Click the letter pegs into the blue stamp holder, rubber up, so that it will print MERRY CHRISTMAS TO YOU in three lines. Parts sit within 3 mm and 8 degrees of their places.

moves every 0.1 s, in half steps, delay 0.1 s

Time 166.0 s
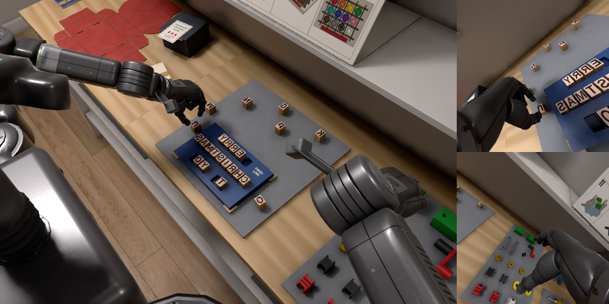C553 R541647323500600500578500563096t515488623i521606624m504606625r487607622l472604602e537596229 L455694426500600501424501435014t515473624i515432625m506457574r490459566l479461560e360625418

L501526498
L499528497
L501522498t500498500i500502500
L499512497t500495500i500504500
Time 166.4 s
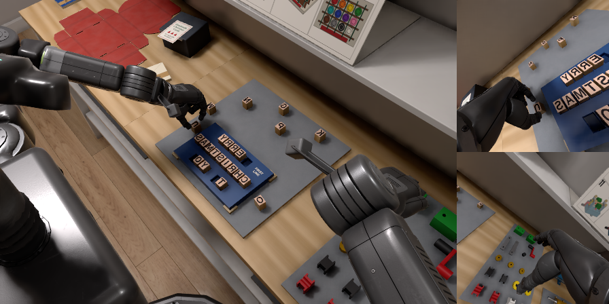C553 R541647323500600500578500563096t515488623i521606624m504606625r487607622l472604602e537596229 L456699426500600500424500435014t515473624i515432625m506457574r490459566l479461560e362626419

Li500504500
Lt500496500i500504500
Lt499500500i500501500
Lt500496499i500505499m500500499l500500499
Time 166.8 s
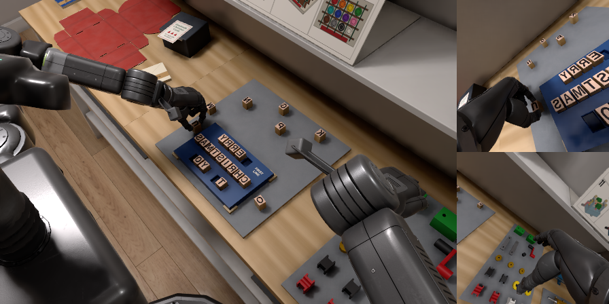C553 R541647323500600500578500563096t515488623i521606624m504606625r487607622l472604602e537596229 L455700426500600500424500435009t515470625i515435626m506457574r490459566l479461560e362626419

Lt501492497i501508497m500500497r500500497l500500497
Ll501500497
L500496500t501491498i501509498m500500497
L500478500i501508498m500500497r500500497l501499497
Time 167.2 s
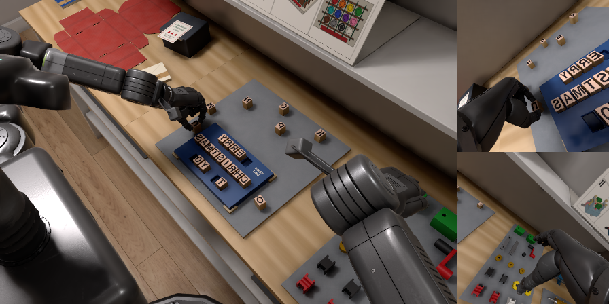C553 R541647323500600500578500563096t515488623i521606624m504606625r487607622l472604602e537596229 L455700426500600500424500435007t515469624i515437625m506457572r490460563l479461557e362626419

L501458498m500500497
L502450497500506500500m500500497r500500497
L499454493500516500500m500500497r499500497l500500498
L499464490500534500500
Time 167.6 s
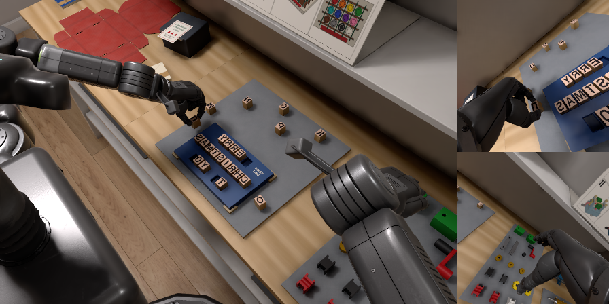C553 R541647323500600500578500563096t515488623i521606624m504606625r487607622l472604602e537596229 L456693426500600500422500437007t515469624i515437625m506457568r491460560l479460554e359624418

L500474484500554500500m500500497r500499497l500500498
L500484479500570500500
L501490478498578499500
L502492476498582499500m500499498r499499499l500499499
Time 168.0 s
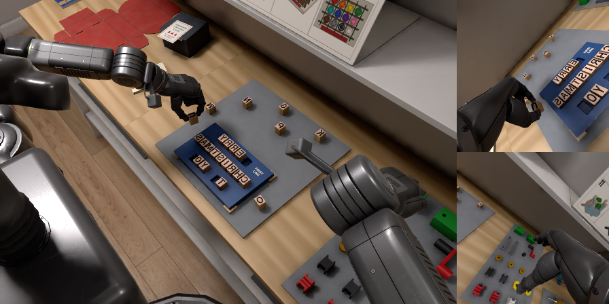C553 R541647323500600500578500563096t515488623i521606624m504606625r487607622l472604602e537596229 L455688422499600500404499472007t515469624i515437625m506457565r491459557l479460552e355624416

L502494476500582500500
L501494473500584500500
L499496472500588500500m500499499r500499499l500499499
L500496470500594500500e549492523
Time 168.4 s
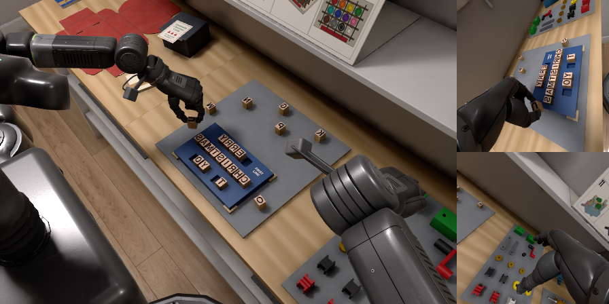C553 R541647323500600500578500563096t515488623i521606624m504606625r487607622l472604602e537596229 L456687417499600500404499529008t515469624i515437625m507456563r490458557l478459551e360624418

L500498470498596499500
L502496471498596499500
L500498470500594500500
L500500470500594500500
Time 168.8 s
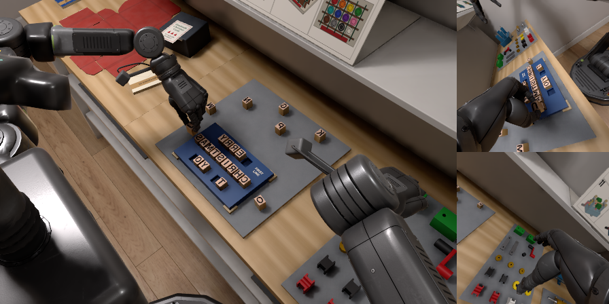C553 R541647323500600500578500563096t515488623i521606624m504606625r487607622l472604602e537596229 L456687412500600500442500582008t515469624i515437625m507455562r490458556l478458551e372623423

L500500470500594500500e584500517
L500502470500596500500e586498514
L500502470502594501500e586498509
L499504472502592501500e582500505
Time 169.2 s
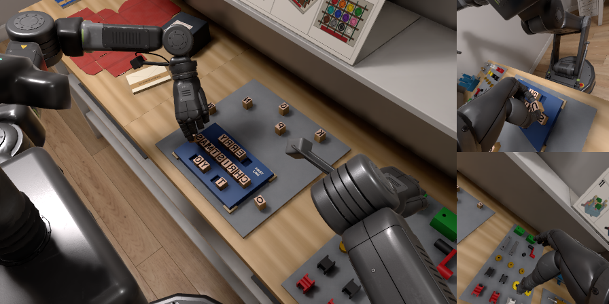C553 R541647323500600500578500563096t515488623i521606624m504606625r487607622l472604602e537596229 L456688406500600500505500600008t515469624i515437625m507455562r490458556l478458551e389624426

L499504472500592500500e580500501
L498504474499582502500e570500498
L499502477499570502500e555500496
L500500484500554500500e541498496
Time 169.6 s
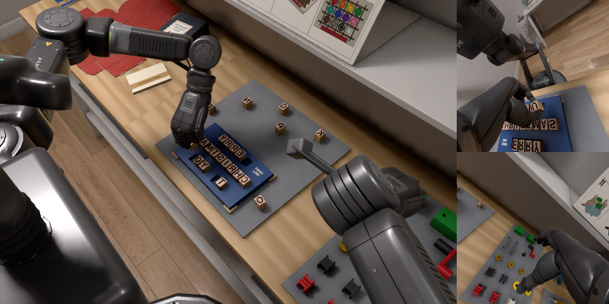C553 R541647323500600500578500563096t515488623i521606624m504606625r487607622l472604602e537596229 L456689401500600500561500579008t515469624i515437625m507455562r490458556l478458551e402623426

L500500488500536500500
L497500494502518501500
L497504496
L498506499500502500500
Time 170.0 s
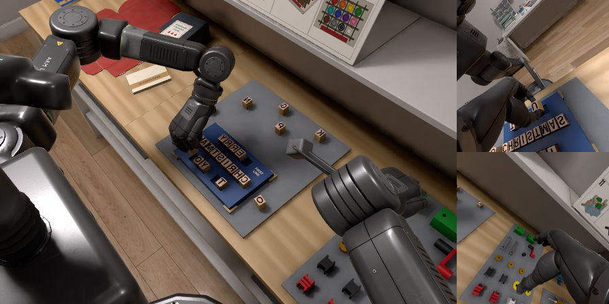C553 R541647323500600500578500563096t515488623i521606624m504606625r487607622l472604602e537596229 L456689399500600500577500564008t515469624i515437625m507455562r490458556l478458551e406623425

L498506499
hold
hold
hold
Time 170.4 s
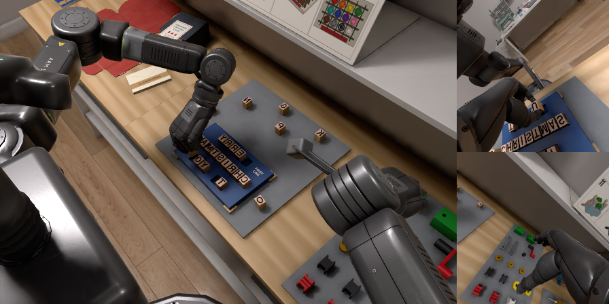C553 R541647323500600500578500563096t515488623i521606624m504606625r487607622l472604602e537596229 L456690399500600500577501563008t515469624i515437625m507455562r490458556l478458551e406624425

L498512499500498500500
L498524499497498501500
L498528499
L498522499
L498514499500500500500
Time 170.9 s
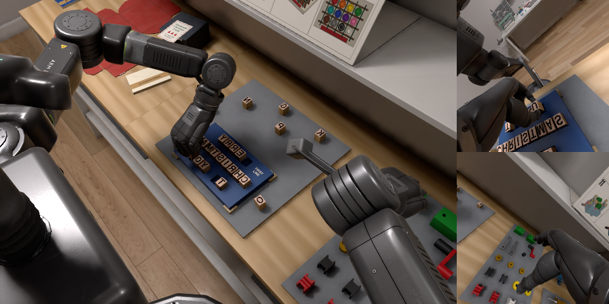C553 R541647323500600500578500563096t515488623i521606624m504606625r487607622l472604602e537596229 L456695399499600498577502564008t515469624i515437625m507455562r490458556l478458551e407627425

L498508499
L498504499
hold
hold
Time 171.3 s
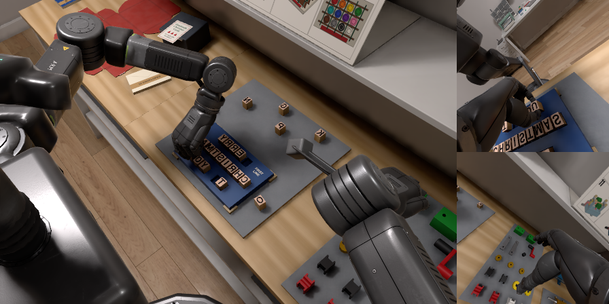C553 R541647323500600500578500563096t515488623i521606624m504606625r487607622l472604602e537596229 L456697399499600498577502564008t515469624i515437625m507455562r490458556l478458551e407627425

hold
L498500499500498500500t501482494i503517495m500501502r500500501l500500501
Lt502470487i505528488r500500502
L498500499500498500500t504463482i507535482m500500501r500500501
L498502499
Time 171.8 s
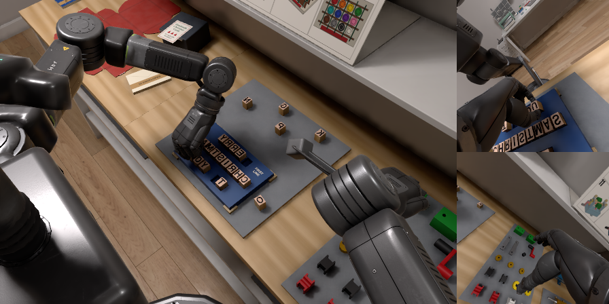C553 R541647323500600500578500563096t515488623i521606624m504606625r487607622l472604602e537596229 L456697399499600498576502565006t515467624i516437625m507456564r490458557l478458552e407627425

L497506501i506536481m500499499r500499499
L497510501
L497514498l500500499
L497518498
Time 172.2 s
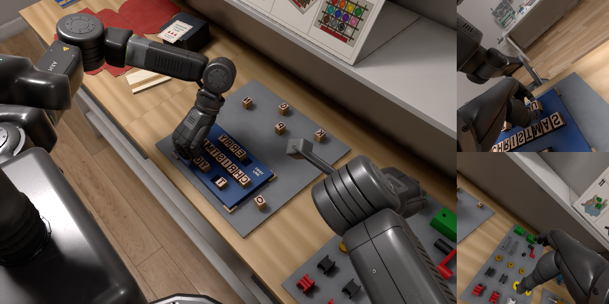C553 R541647323500600500578500563096t515488623i521606624m504606625r487607622l472604602e537596229 L456697399499600498576502565006t514467624i516437625m507455563r490457557l478458552e407628425

L498518499
L498514499
L497512498
hold
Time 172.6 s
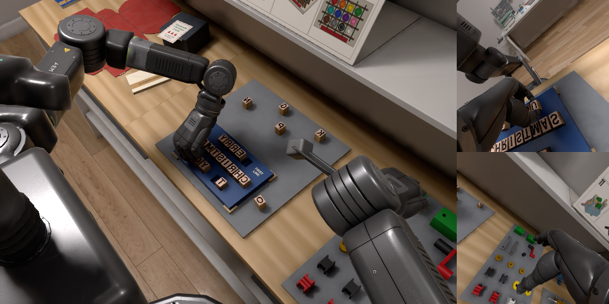C553 R541647323500600500578500563096t515488623i521606624m504606625r487607622l472604602e537596229 L456699399499600498576502565006t514467624i516437625m507455563r490457556l478458551e407629425

hold
L498506499t503481493i503519493
L498500499t500499500i500501500
L498500499t500501500i500499500
Lt500501500i500499500
Lt500501500i500499500
L498496499t500502500i500498500
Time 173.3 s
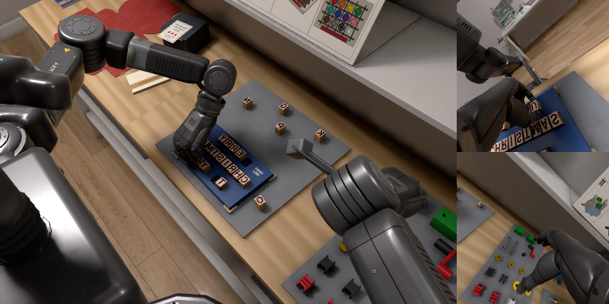C553 R541647323500600500578500563096t515488623i521606624m504606625r487607622l472604602e537596229 L456699399499600498576502565010t514470624i516435625m507455563r490457556l478458551e407629425

L498478499i500498500e499484502
L501462498500498500500
L508462490500490500500t501503500i499500500m500501503r500501502l500501501
L520474481500478500500m500502506r500502505l501503503
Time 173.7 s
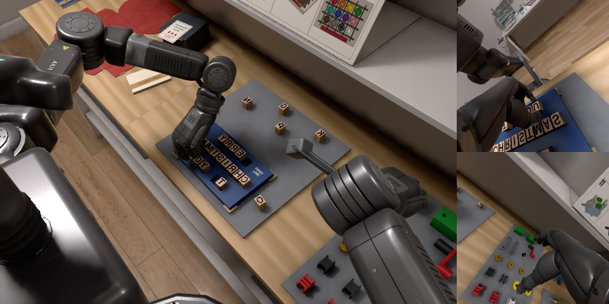C553 R541647323500600500578500563096t515488623i521606624m504606625r487607622l472604602e537596229 L456694399499600498575502566012t514471624i516433625m507455563r490457556l478458551e407626425

L535482467500462500500m500502508r500501504l500501504
L551486453500448500500r500503504l501501503
L565490440502434501500m500500505r500502504l501500506e521500496
L576492433502424501500m500500502e521498496
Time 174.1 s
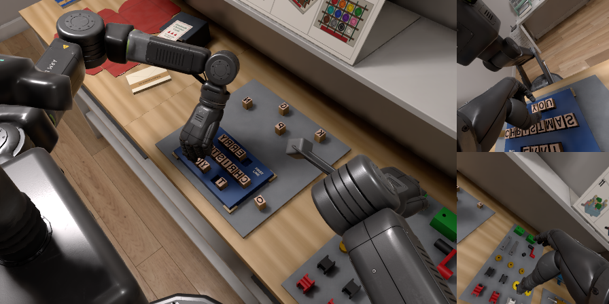C553 R541647323500600500578500563096t515488623i521606624m504606625r487607622l472604602e537596229 L465691392499600498553502585014t515474624i515433625m507457571r490460561l478460555e410626424

L582494427501416498500m500500502e518498496
L580498426501416498500m500499502r500500502e518500496
L578500429501418498500e518498496
L577504431501420498500r500499501e524492493
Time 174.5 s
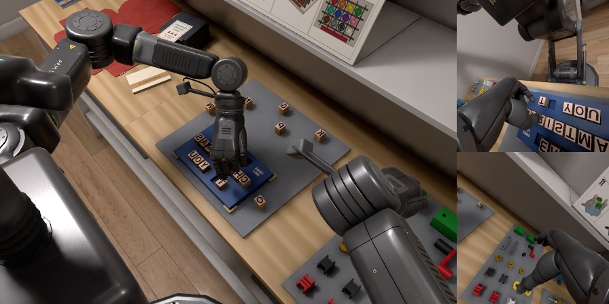C553 R541647323500600500578500563096t515488623i521606624m504606625r487607622l472604602e537596229 L481691377498600500499500600014t515474624i515433625m507457574r490461565l479461559e415626423

L566504438502430497500r500499501e527488492
L554504448500444496500e527484492
L536508465499462497500
L521510479499476497500
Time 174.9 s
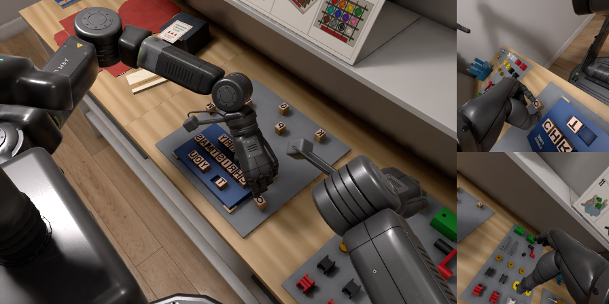C553 R541647323500600500578500563096t515488623i521606624m504606625r487607622l472604602e537596229 L494692366499600500456500590014t515474624i515433625m507456574r490460566l479461559e420623422

L507510492
L501508498501496498500
hold
hold
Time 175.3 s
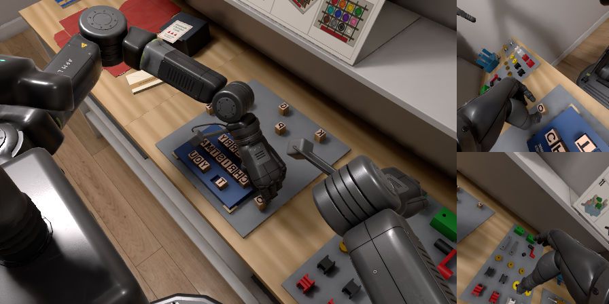C553 R541647323500600500578500563096t515488623i521606624m504606625r487607622l472604602e537596229 L496694364500600500449500586014t515474624i515433625m507456574r490460566l479461559e421623421

hold
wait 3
L496498500
hold
hold
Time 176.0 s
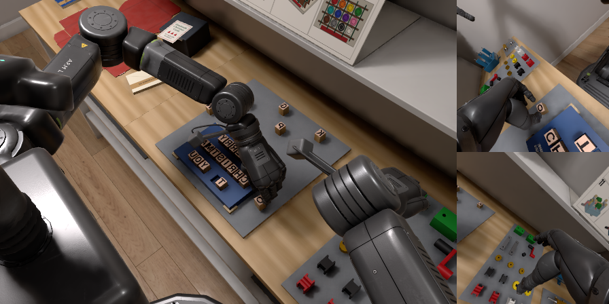C553 R541647323500600500578500563096t515488623i521606624m504606625r487607622l472604602e537596229 L496694364500600500449500586014t515474624i515433625m507456574r490460566l479461559e421623422

hold
L497512501500502500500
L497526501
L497530501
L498522499t500498500i500503500
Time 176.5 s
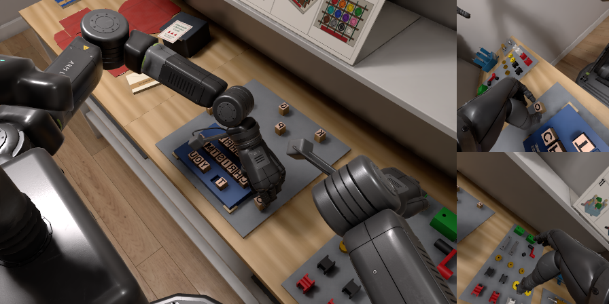C553 R541647323500600500578500563096t515488623i521606624m504606625r487607622l472604602e537596229 L496698365500600500450500587014t515474624i515433625m507456574r490460566l479461559e422626421

L498512499t500496500i500505500
hold
Lt500496500i501505500
Lt500499500i500503499
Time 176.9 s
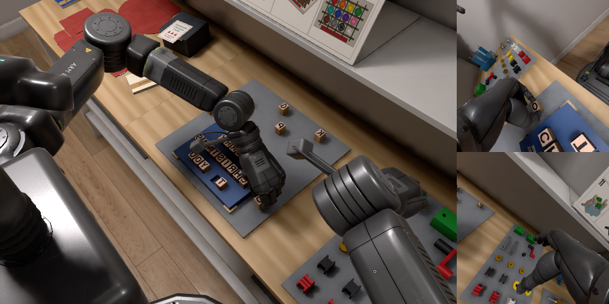C553 R541647323500600500578500563096t515488623i521606624m504606625r487607622l472604602e537596229 L496700365500600500450500587010t515471624i515436626m507456574r490460566l479461559e422627421

Lt500495499i501507498m500500498r500500498l500500499
L497494501t501492498i501509497m500500497r500500497l500500497
L497476501i501508498
L497458501t501491498i501508498m500500497r500500497e497474501
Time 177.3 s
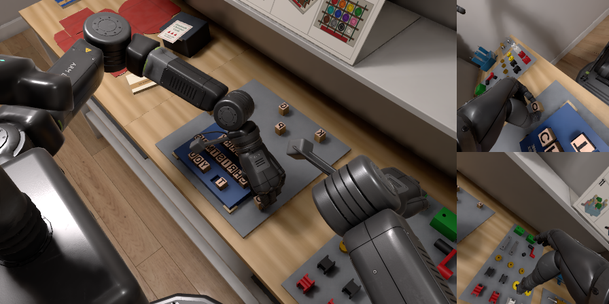C553 R541647323500600500578500563096t515488623i521606624m504606625r487607622l472604602e537596229 L496699365500600500450500587009t515471624i515438625m507456572r490460563l479460557e422626421

L495452502500506500500m500500497r500500497l501499498
L488458505500514500500m500500497l501499498
L477464512500532500500m500500497r500500497l501499498
L468472521500550500500m500500497l500500498
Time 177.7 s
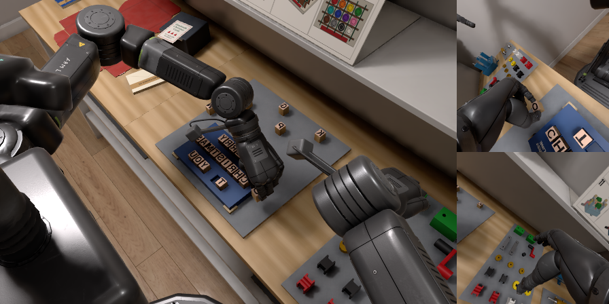C553 R541647323500600500578500563096t515488623i521606624m504606625r487607622l472604602e537596229 L494690366500600500460500591008t515470624i515438625m507456569r490460560l479460555e420623422

L456482530500570500500m500500497r500500497l500500498e500510500
L447488534500582500500e505508498
L444492535499586502500m500500497r499499498l500499498e511506497
L444498535499588502500e517504494
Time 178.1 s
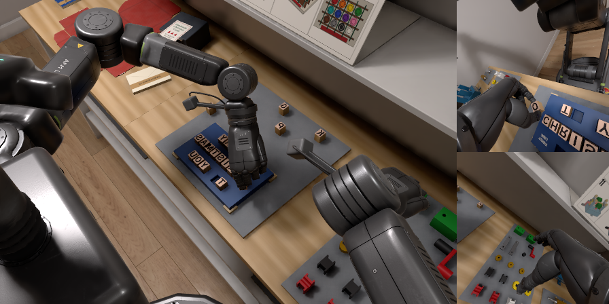C553 R541647323500600500578500563096t515488623i521606624m504606625r487607622l472604602e537596229 L484687372501600500511500599008t515470624i515438625m507456565r490460558l479459552e420625422

L444502535502588501500e520500493
L447504534502584501500m499499498r500499499l500499499e517498494
L453506531502572501500e514500496
L463506525501558503500e512498495
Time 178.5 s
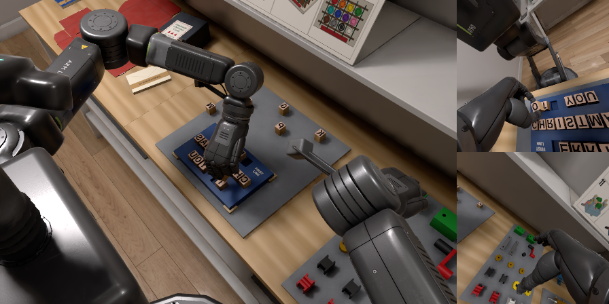C553 R541647323500600500578500563096t515488623i521606624m504606625r487607622l472604602e537596229 L474688379501600500562500578009t515470624i515438625m506455563r490458556l478458551e422625421

L472504517501540503500r500498499
L483502509502524501500
L491504504502512501500
L496506500
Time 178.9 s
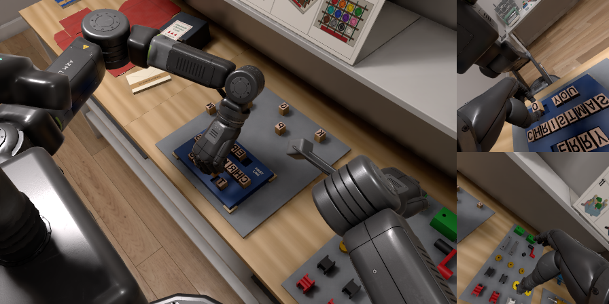C553 R541647323500600500578500563096t515488623i521606624m504606625r487607622l472604602e537596229 L470689382500600500577500564009t515470624i515438625m506455562r490457556l478458551e423624421

L498506499
L498504499
hold
hold
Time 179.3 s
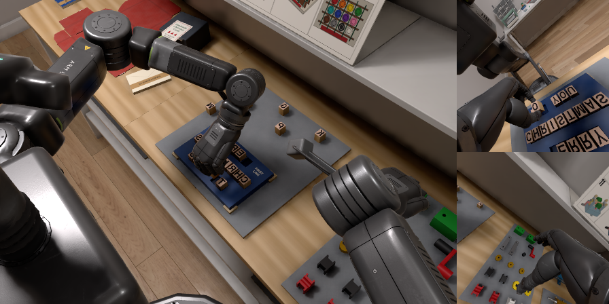C553 R541647323500600500578500563096t515488623i521606624m504606625r487607622l472604602e537596229 L470690382500600500577500564009t515470624i515438625m506455562r490457556l478458551e423625421

hold
L497512498503500495500
L495522497505498491500
L495526497
L497520498
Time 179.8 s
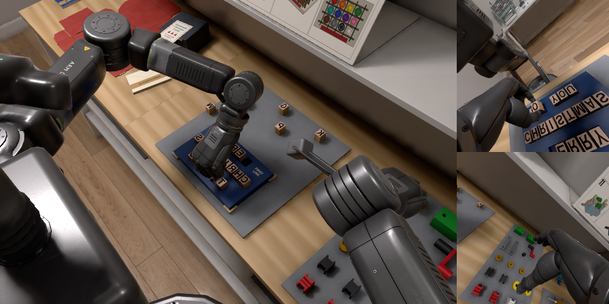C553 R541647323500600500578500563096t515488623i521606624m504606625r487607622l472604602e537596229 L470693381503600502577496564009t515470624i515438625m506455562r490457556l478458551e422627421

L498516499
L499510502
hold
hold
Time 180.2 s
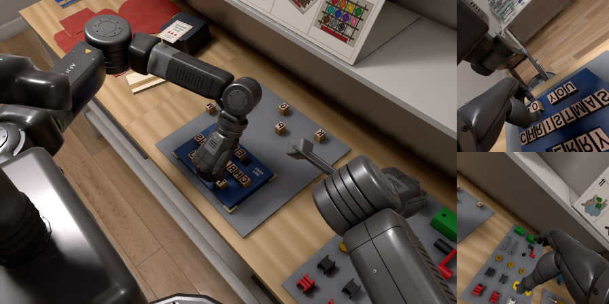C553 R541647323500600500578500563096t515488623i521606624m504606625r487607622l472604602e537596229 L470696381503600502577496564009t515470624i515438625m506455562r490457556l478458551e422628421

L498500499
hold
hold
Lt502483494i503517494m500501502r500501501l500501501
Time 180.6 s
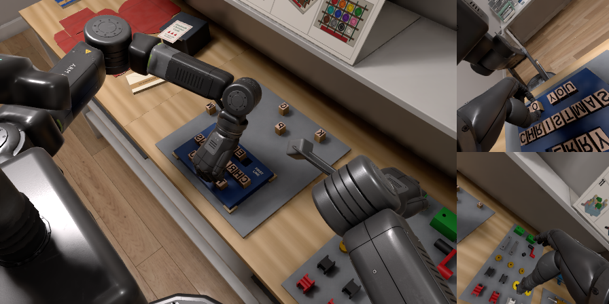C553 R541647323500600500578500563096t515488623i521606624m504606625r487607622l472604602e537596229 L470697381503600502577496564008t515470624i515438625m506455562r490457556l478458551e422628421

L497500501501498498500t503471488i505529487r500501502
Lt504464483i507536481r500500501
L497502501m500499500
L497506501t505466483i506537480m500499499r500499499l501500499
